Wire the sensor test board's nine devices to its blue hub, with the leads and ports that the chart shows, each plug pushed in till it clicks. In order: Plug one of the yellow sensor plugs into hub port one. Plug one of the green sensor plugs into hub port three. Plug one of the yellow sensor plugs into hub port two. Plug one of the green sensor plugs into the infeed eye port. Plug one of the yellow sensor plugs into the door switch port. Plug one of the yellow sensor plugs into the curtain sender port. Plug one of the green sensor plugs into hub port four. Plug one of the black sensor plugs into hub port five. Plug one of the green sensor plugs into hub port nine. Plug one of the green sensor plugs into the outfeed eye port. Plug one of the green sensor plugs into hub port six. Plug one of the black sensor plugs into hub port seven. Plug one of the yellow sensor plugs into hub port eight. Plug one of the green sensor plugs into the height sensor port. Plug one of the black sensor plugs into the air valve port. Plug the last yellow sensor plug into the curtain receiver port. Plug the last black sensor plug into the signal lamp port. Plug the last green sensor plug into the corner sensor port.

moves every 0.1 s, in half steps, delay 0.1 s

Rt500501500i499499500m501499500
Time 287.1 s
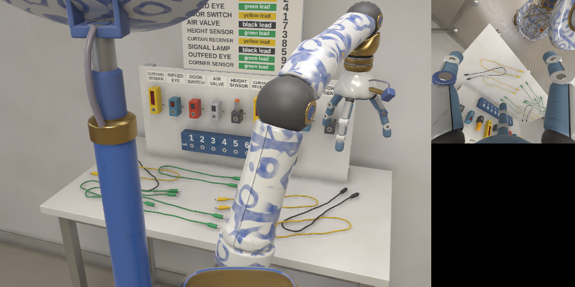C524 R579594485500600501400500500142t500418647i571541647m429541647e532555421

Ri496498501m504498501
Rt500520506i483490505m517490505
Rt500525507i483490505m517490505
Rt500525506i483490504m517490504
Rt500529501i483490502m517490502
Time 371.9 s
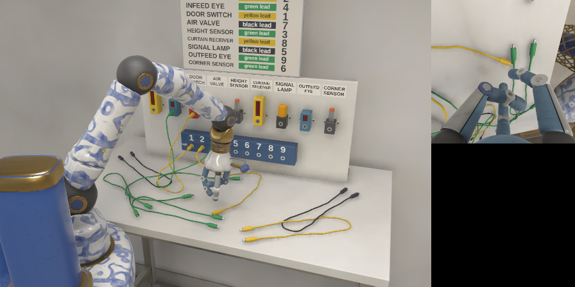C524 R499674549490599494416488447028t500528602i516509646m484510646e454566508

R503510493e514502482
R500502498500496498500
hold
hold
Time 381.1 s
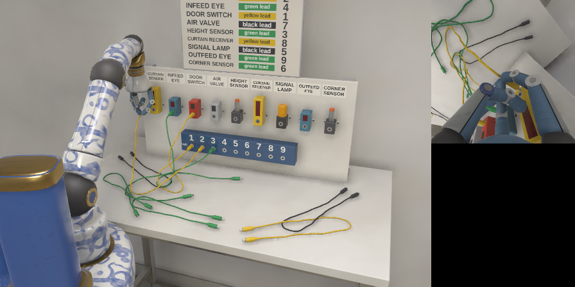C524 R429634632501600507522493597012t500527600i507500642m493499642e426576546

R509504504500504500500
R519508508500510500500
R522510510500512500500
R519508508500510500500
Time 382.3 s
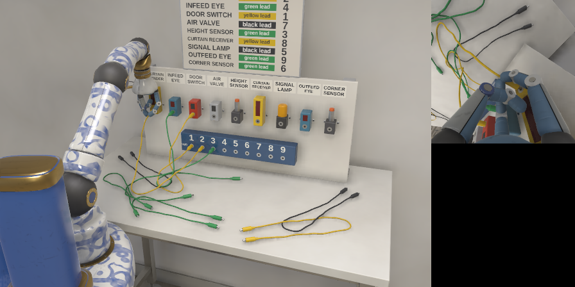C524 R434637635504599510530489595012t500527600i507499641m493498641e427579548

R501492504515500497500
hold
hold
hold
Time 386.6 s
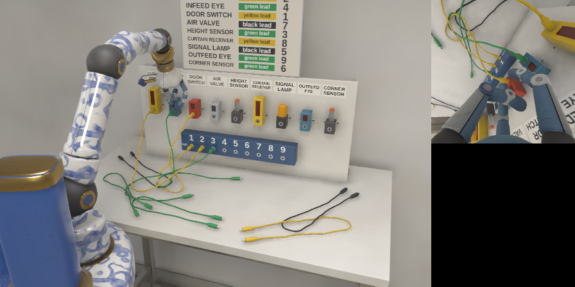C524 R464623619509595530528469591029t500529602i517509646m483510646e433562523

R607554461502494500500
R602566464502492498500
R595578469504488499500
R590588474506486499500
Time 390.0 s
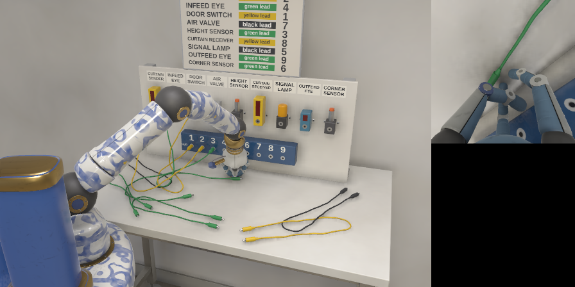C524 R515687606501591542502458591029t500529602i516510648m483510647e473589522

R500500488i501498497m500499498
R499500473502500500500
R498500457m498500499
R499496449i500501501m499501501
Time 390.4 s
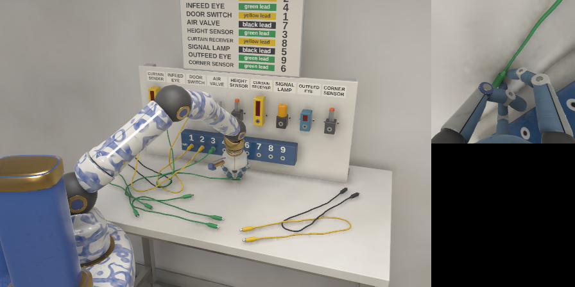C524 R514687602501590543502457590027t500529602i517508645m484509645e473588520

R499494451
R499494471
hold
hold
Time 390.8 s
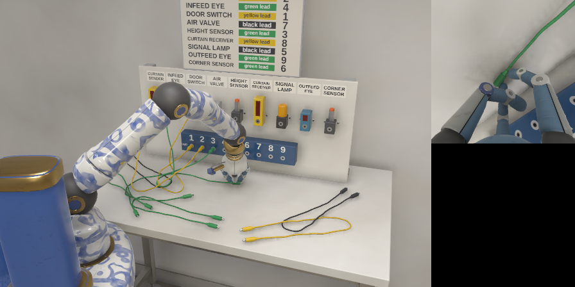C524 R514686594501590543502457590029t500529602i517509646m483510646e473584513

R500466488
R500432478
R499428482
R501450494
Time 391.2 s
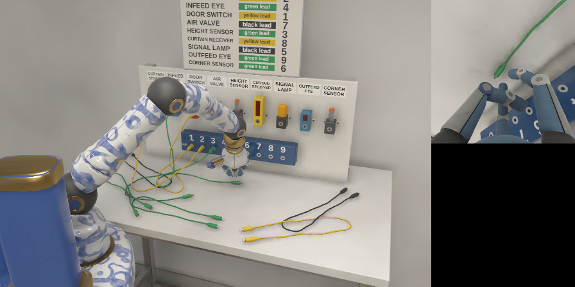C524 R514677591501590543502457590029t500529602i517509646m483510646e471580510

R502474500498500502500
hold
hold
hold
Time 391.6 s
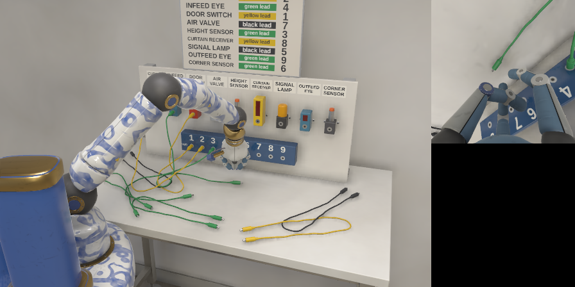C524 R514672591501591542502458591029t500529602i517509646m483510646e468577509

hold
hold
hold
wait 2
R500502500498508500500
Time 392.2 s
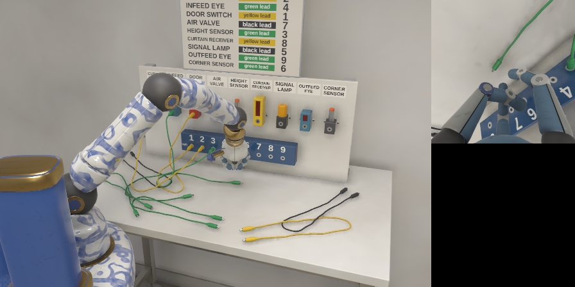C524 R514673591501591542502458591028t500529602i517509646m483510646e468577509

R500502498496518499500
R498500500492532500500
R500500500487544502500
R500500502483558503500
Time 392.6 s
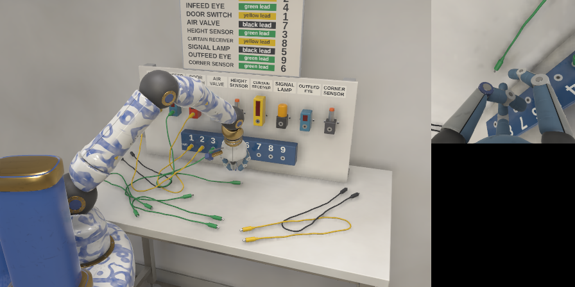C524 R514673591505592539513461591029t500529602i517509646m483510646e465575512

R501502504481566505500
R503500507480570508500
R504502509482572511500
R504502509483572513500
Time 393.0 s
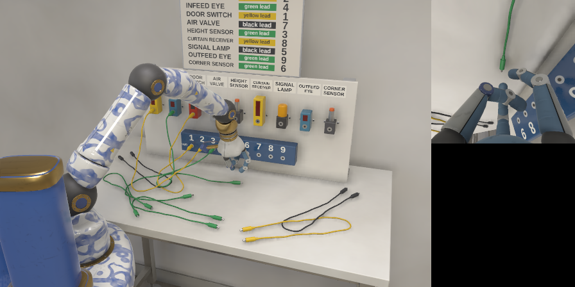C524 R515674591514596523554473580028t500529602i517509646m483510646e457574524

R504504511485572513500
R508504512487572516500
R508506514491570517500
R508506514493562515500
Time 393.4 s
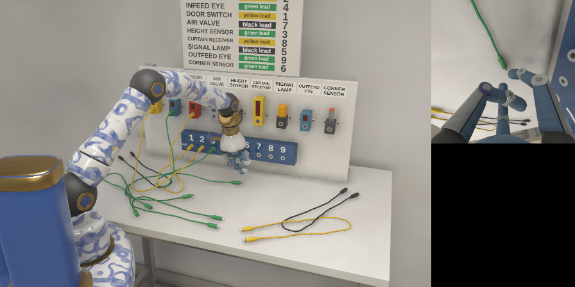C524 R516674593511599506589488543029t500529602i517509646m483510646e455582536

R506504511495552513500
R504502509498538510500
R505502505501524506500
R502502502501512504500
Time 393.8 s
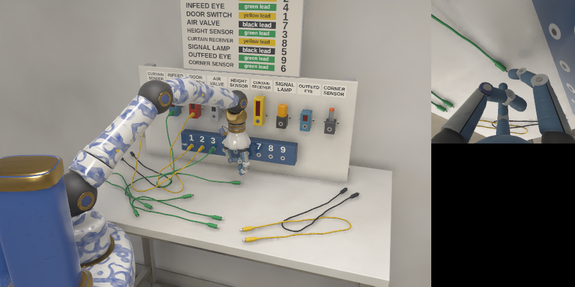C524 R517675595501600500600499507029t500529602i517509646m483510646e459591541

hold
R500500500500500500500
hold
hold
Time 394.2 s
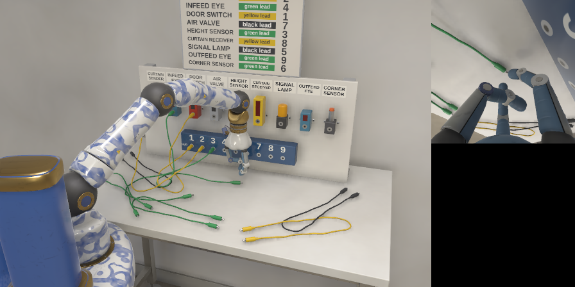C524 R517676595499600500600501501028t500529602i517509646m483510646e460592541

hold
hold
R488508500
R476520499
R466532498
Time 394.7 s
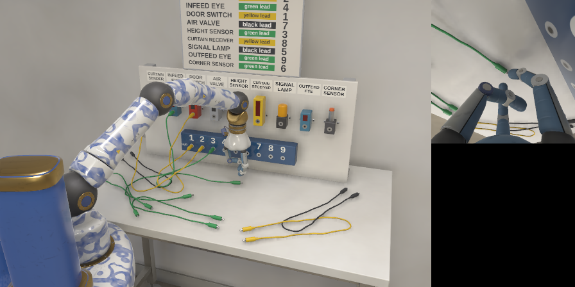C524 R516677595500600500600500502029t500529602i517509646m483510646e459592541

R464540497
R476536498
R490524498
R498512500
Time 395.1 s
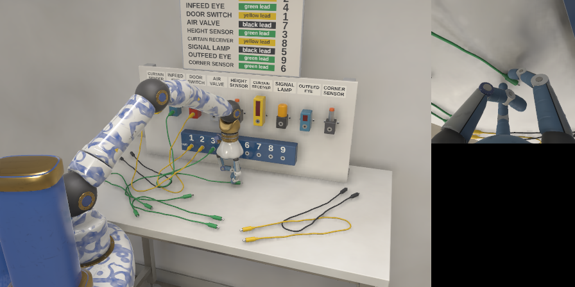C524 R510684595500600500600500502029t500529602i517509646m483510646e456590542

hold
hold
hold
hold
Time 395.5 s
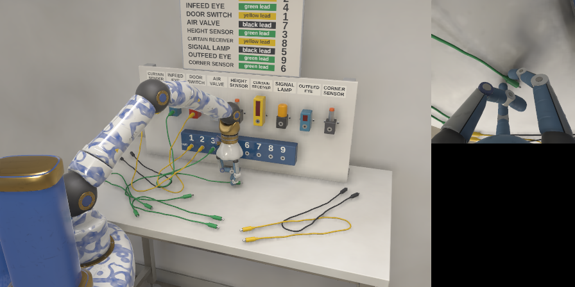C524 R510685595500600500600500502029t500529602i517509646m483510646e456590542

R500502500
R500504500
R500504500
R500504500
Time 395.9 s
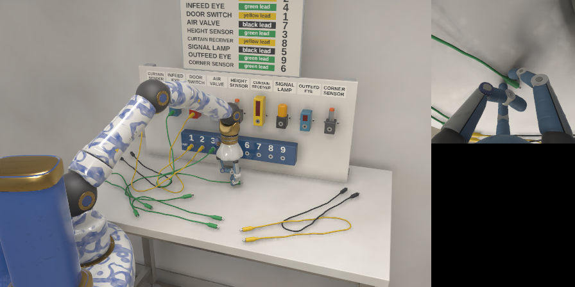C524 R510686595500600500600500502029t500529602i517509646m483510646e456590543

R500504500
R500504500
R500504500
R500500500i500500501
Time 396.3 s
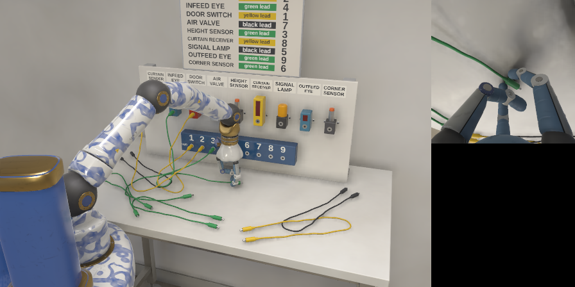C524 R510687595500600500600500502028t500529602i517509646m483509646e456591543

Rm500500501
Ri500501502
hold
hold
Ri502502501
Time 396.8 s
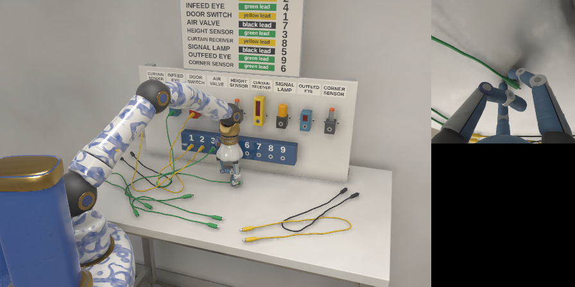C524 R510686595500600500600500502028t500529602i516509647m483510647e456590543

Ri503502500
R500500500i503503499
Ri504503499m500500499
Ri502501499
